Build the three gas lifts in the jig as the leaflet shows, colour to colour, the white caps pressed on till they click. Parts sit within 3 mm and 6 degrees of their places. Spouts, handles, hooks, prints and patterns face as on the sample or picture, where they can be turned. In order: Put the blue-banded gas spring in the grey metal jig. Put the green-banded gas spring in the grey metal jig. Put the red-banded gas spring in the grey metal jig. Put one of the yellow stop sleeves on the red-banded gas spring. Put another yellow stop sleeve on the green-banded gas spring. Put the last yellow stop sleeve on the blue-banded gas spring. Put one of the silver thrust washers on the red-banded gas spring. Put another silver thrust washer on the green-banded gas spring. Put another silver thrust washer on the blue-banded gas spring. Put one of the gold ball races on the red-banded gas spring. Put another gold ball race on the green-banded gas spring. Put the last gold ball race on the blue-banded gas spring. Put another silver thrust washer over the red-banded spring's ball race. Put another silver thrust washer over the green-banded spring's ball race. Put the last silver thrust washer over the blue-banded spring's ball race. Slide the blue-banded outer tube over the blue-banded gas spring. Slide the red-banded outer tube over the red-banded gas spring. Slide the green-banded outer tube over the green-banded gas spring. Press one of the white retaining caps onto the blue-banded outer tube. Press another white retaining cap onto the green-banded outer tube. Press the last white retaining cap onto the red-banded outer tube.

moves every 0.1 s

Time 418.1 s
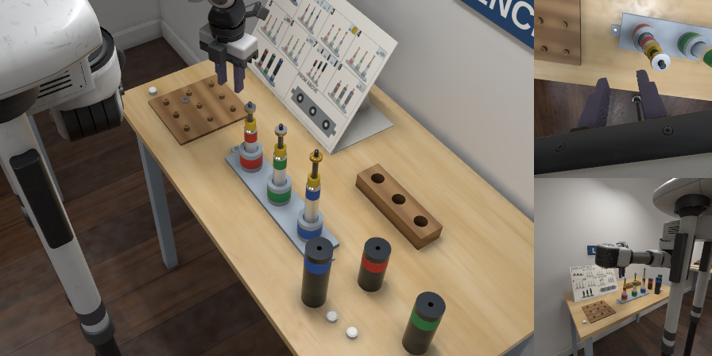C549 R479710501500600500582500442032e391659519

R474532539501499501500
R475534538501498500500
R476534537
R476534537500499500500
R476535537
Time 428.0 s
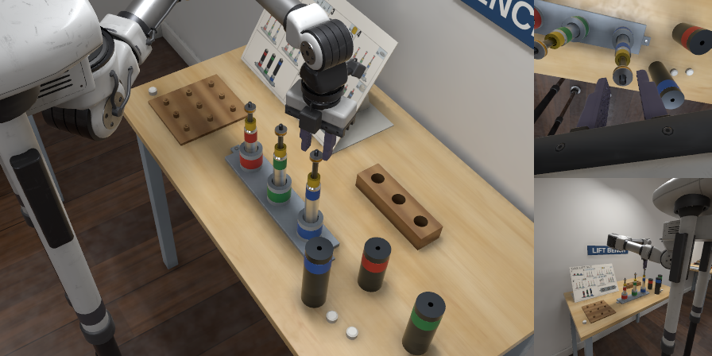C549 R521698442500600500584500446032e466641513

R494498479500500500538
R496511469
R499520463
R502527458
R504531455
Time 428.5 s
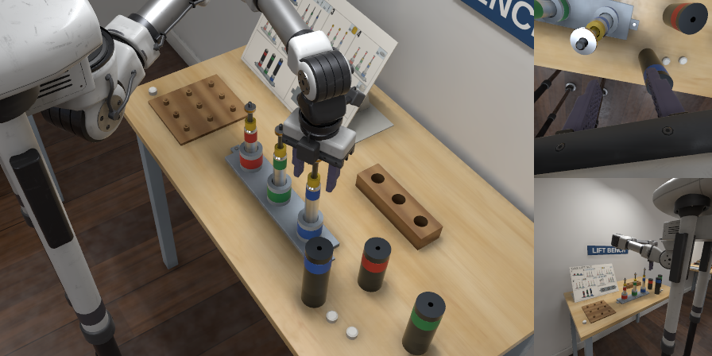C549 R520702428500600500584500446054e479641505

R504531455
R504529459
R503522468
R502515479
R501507489
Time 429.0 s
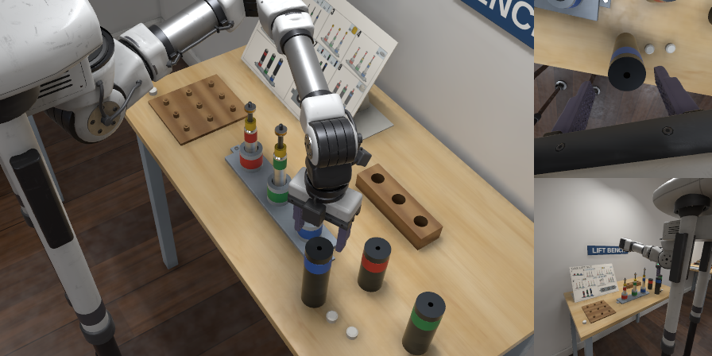C549 R522717407500600501584500446070e494646492

hold
R500500500
hold
R500501500
R500508500
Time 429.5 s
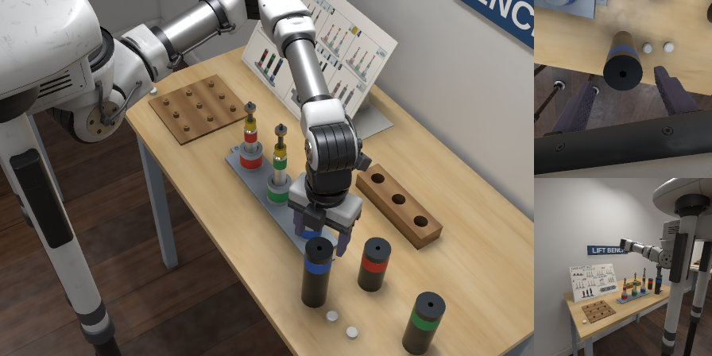C549 R523718406500600500584500446070e495646491

R500517500
R500524500
R500526500
R500522500
R500517500
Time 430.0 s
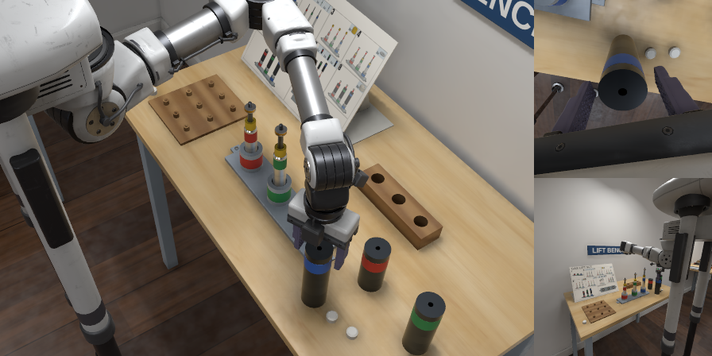C549 R523728406500600500584500446070e497652491

R500509500
hold
R500500500
R500500500500500500460
R500500500500500500460
R500500500500500500460
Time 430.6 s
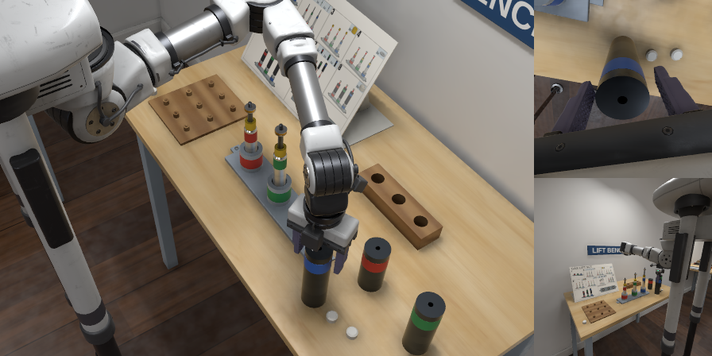C549 R523731406500600500584500446068e497653491

hold
R500500500500500500460
R500500500500500500460
R500500500500500500490
R500500500500500500490
R500500500500500500490
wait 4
R500490501
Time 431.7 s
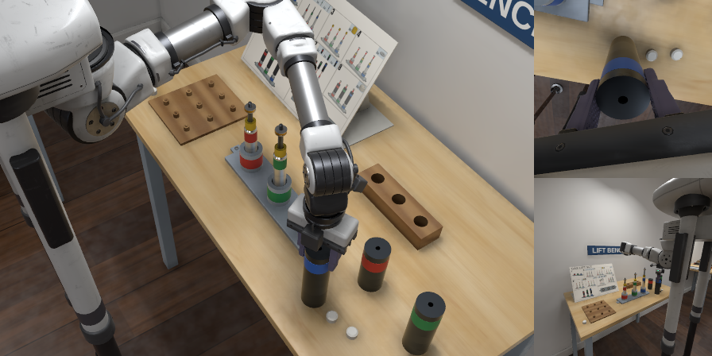C549 R523731406500600500584500446049e497653491

R500478502
R500463506
R500453510
R500448514
R500448516
